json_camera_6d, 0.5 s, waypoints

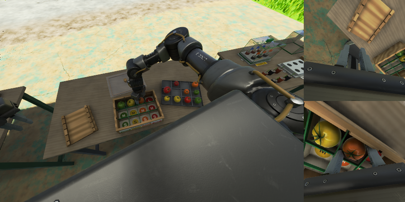R -89 -12 758, 0 50 86, 48 -76 44, 59. L -518 95 408, 0 51 86, 63 -67 39, 26. Base. Head -28 59. Camera 707, 0 -51 -86
{"right": {"position": [-0.089, -0.012, 0.758], "rotation": [-0.880, -0.410, 0.242, 0.476, -0.760, 0.442], "gripper": 0.059}, "left": {"position": [-0.518, 0.095, 0.408], "rotation": [-0.776, -0.543, 0.320, 0.630, -0.668, 0.395], "gripper": 0.026}, "base": [0.000, 0.000, 0.000], "head": [-0.481, 1.038]}

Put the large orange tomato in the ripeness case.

{"right": {"position": [-0.089, -0.023, 0.739], "rotation": [-0.879, -0.410, 0.243, 0.476, -0.761, 0.441], "gripper": 0.059}, "left": {"position": [-0.518, 0.095, 0.408], "rotation": [-0.776, -0.543, 0.320, 0.630, -0.668, 0.395], "gripper": 0.026}, "base": [0.000, 0.000, 0.000], "head": [-0.481, 1.038]}
